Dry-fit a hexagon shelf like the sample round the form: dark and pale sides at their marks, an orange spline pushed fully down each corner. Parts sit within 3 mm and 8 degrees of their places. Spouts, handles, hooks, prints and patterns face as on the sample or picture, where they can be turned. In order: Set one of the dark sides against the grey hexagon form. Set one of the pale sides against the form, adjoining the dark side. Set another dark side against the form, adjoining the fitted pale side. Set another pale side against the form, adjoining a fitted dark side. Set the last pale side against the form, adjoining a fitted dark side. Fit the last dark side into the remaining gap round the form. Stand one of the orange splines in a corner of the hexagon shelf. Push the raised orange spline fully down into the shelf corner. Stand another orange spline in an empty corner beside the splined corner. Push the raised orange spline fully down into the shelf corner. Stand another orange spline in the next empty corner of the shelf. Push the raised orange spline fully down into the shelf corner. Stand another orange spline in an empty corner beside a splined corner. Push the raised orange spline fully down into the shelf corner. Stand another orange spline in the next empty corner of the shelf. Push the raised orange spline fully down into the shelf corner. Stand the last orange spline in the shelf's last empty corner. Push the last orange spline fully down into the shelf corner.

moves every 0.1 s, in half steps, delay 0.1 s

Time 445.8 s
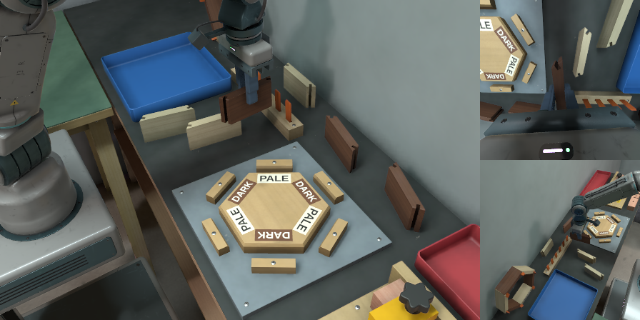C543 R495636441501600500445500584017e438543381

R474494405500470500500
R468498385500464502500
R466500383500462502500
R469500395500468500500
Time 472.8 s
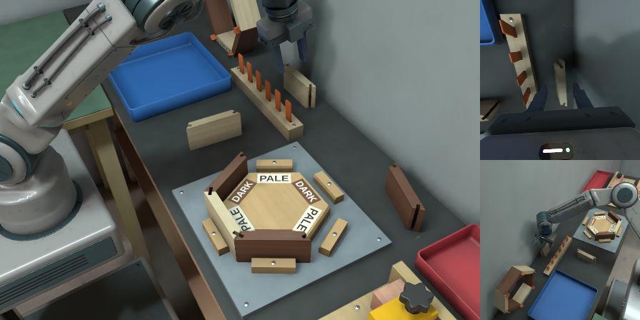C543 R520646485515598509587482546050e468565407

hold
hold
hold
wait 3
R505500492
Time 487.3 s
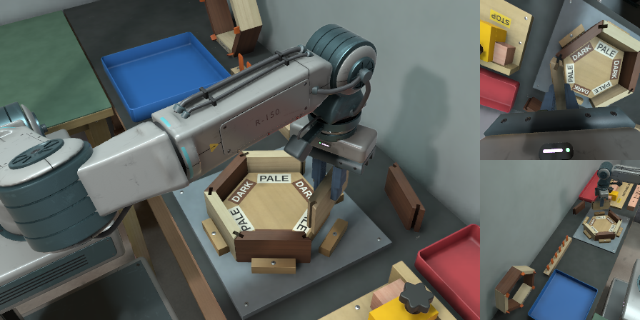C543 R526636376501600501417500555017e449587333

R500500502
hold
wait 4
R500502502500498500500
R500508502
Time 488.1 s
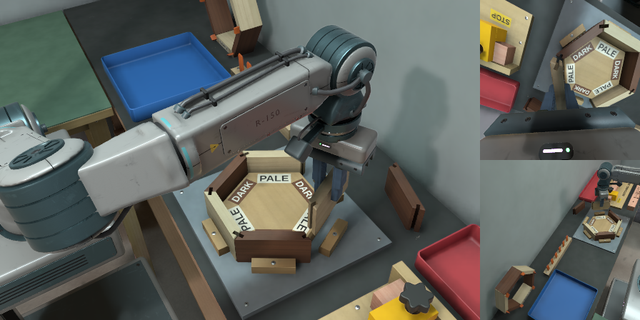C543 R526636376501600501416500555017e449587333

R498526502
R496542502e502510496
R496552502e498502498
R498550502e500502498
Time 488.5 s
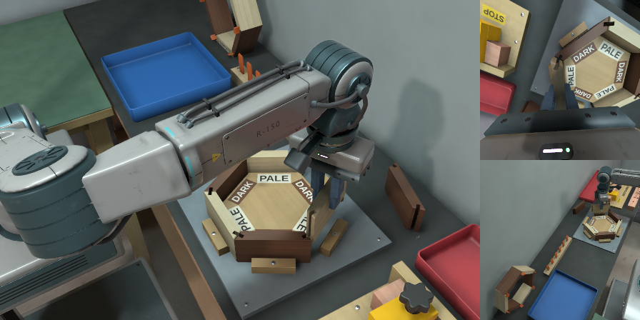C543 R525642377501600501416500554017e449589333

R498542502500500500500
R498534500
R500526500
R498524502
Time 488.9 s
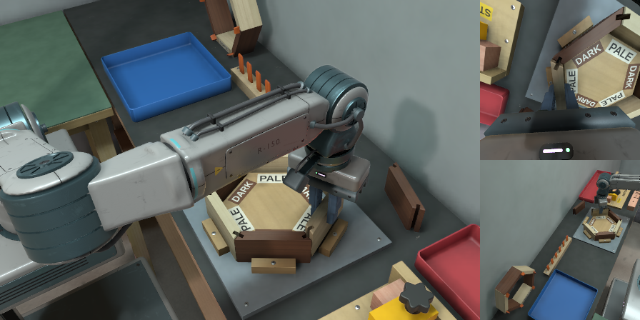C543 R525651377501600501416500555017e449590332

R500518502
R500512502
hold
R498504500
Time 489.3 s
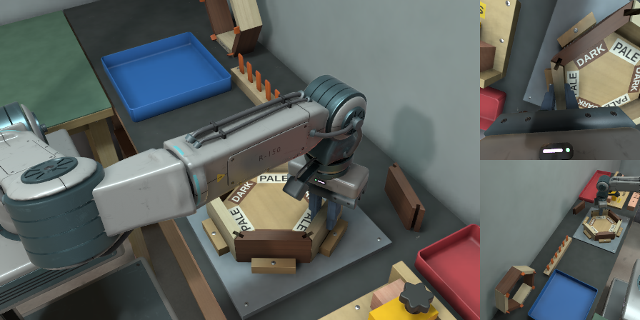C543 R525654377501600501416500555017e449592332

hold
hold
R500500500
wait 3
R500500500500500500517
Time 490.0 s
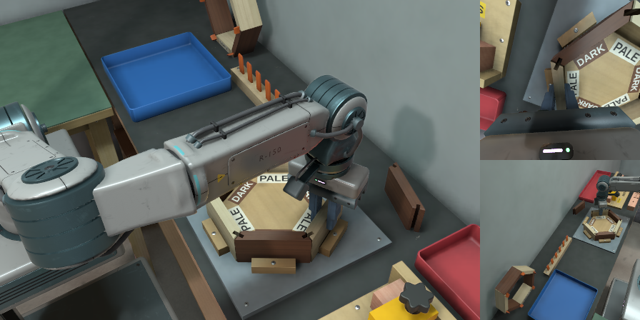C543 R525654377501600501416500555017e449592332

hold
hold
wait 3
R500490500
R498478500500500500516
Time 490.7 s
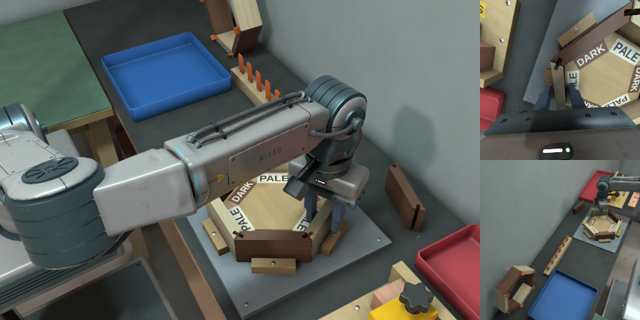C543 R525654377501600501416500555034e449592332

R498454500
R502436502500498500500
R514446505500492500500
R531468511500484500500
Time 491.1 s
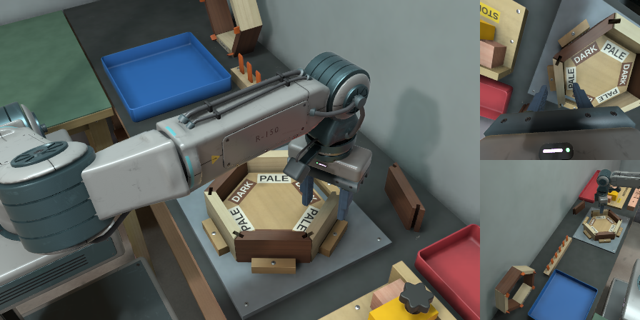C543 R525644377501600501416500554050e448588333

R563488519500466500500
R590496530500448500500
R609504537500438500500e589528582
R615504538500434500500e590526600
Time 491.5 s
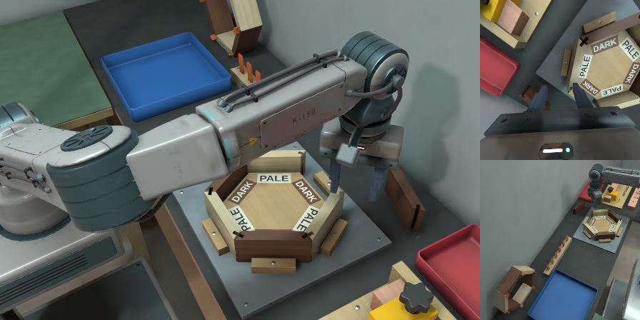C543 R540642382500600502404500528050e458589341

R607508537498438498500
R590516532498448498500
R559522519498466498500
R531522509500482498500
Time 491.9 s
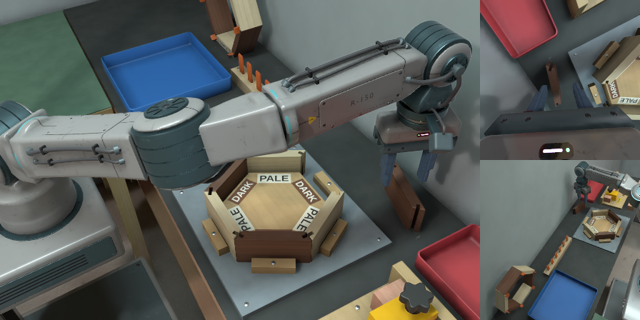C543 R560644389500600502401500487050e475596362

R512514501e507504511
Re500496502
hold
hold
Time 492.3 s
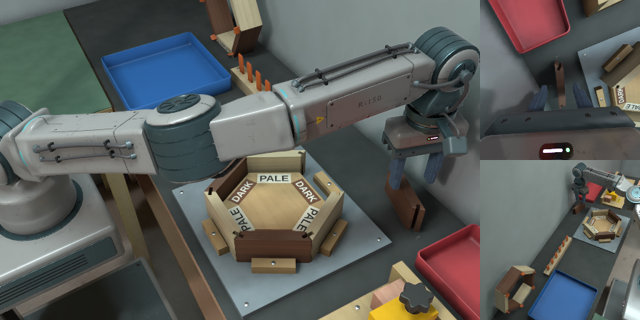C543 R563646390500600502402501483050e478598366

hold
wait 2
R497508508
R495518514498500500500
R497536512
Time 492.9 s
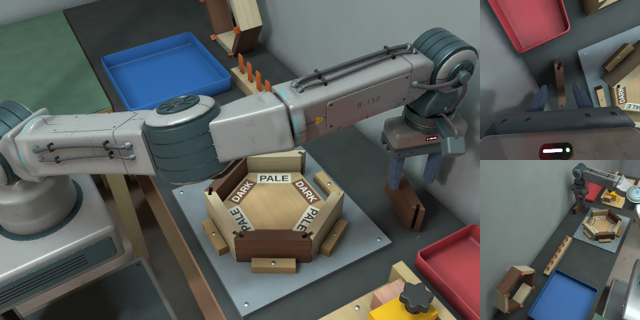C543 R562647391501600502402501483050e478598366

R500550504e502512494
R500546500e501508494
R498532500e502502498
hold
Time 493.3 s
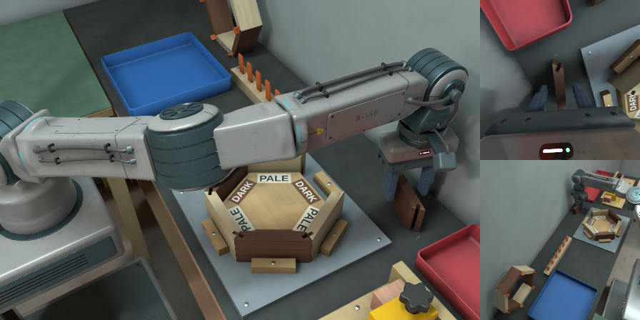C543 R562656392501600501402501483050e478600365

R500504500
hold
R500500500500500500460
R500500500500500502460
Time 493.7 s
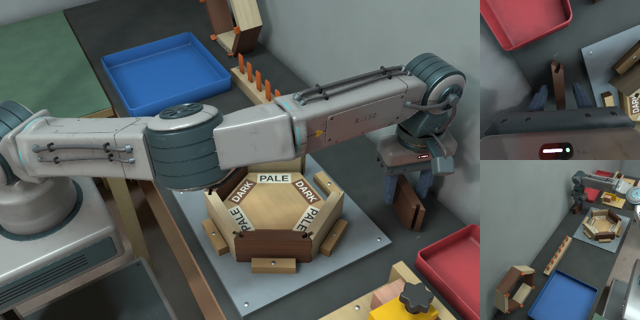C543 R562657392501600501401501483050e478600364

R500500500500500500460
R500500500500500500482
hold
hold
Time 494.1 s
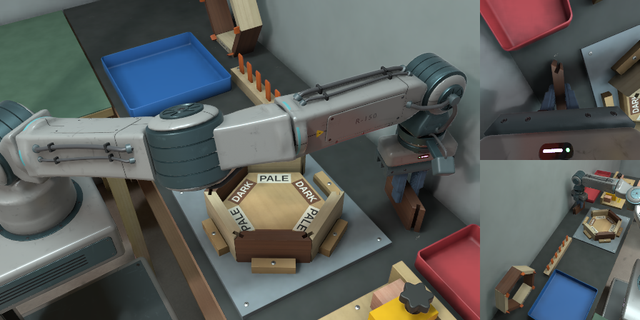C543 R562657392500600501401500483018e478600365

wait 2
R500492500
R500480500
R500454500
R500430500
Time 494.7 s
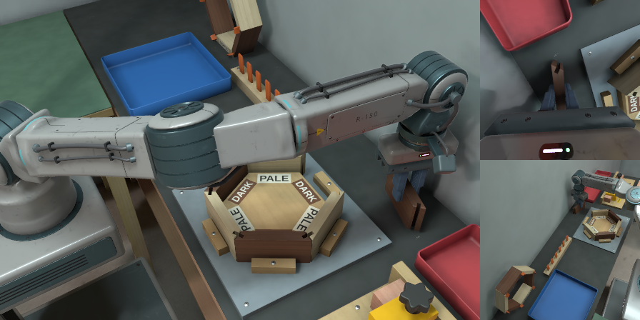C543 R562656392500600501401500483018e478600365

R500414500
R498412502
R488432503500498500500
R473458506500494500500
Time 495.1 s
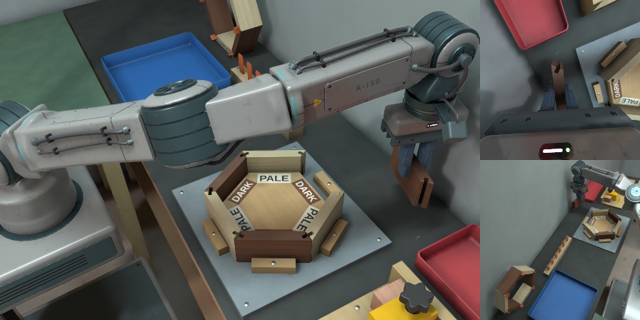C543 R562640392500600501402500483018e477593369

R445482511500486500500
R418492519500480500500
R396498523500476500500
R390500525502472500500
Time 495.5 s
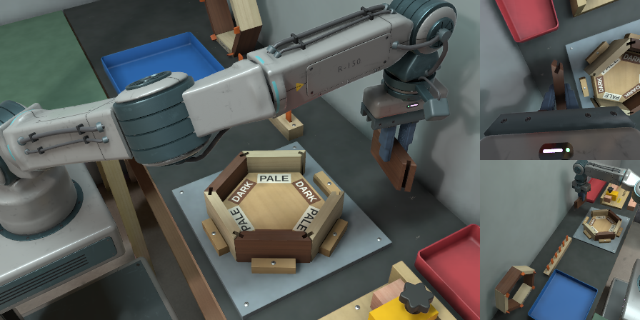C543 R551634394501600500403501474018e470586360

R400500524502474502500
R418502519502480502500
R449508514500488502500
R473512506500494500500
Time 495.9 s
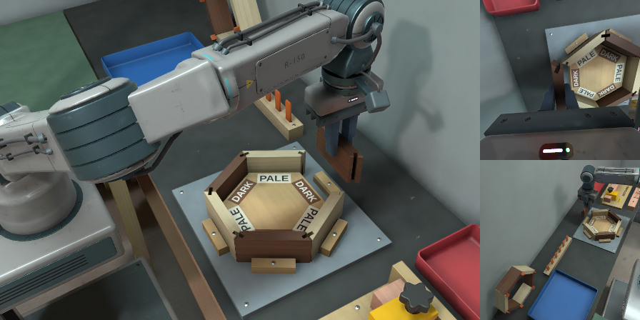C543 R531634399501600500409501457018e458579349

R492508503
hold
R500500500
hold
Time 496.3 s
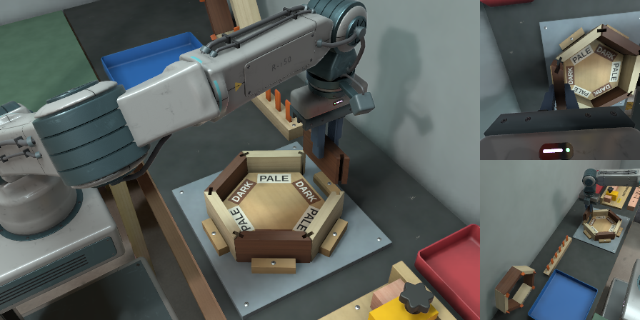C543 R527636400501600500411501455018e457579347

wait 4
R500502502500498500500
R500508502
R498526502
R498542500
R498552500
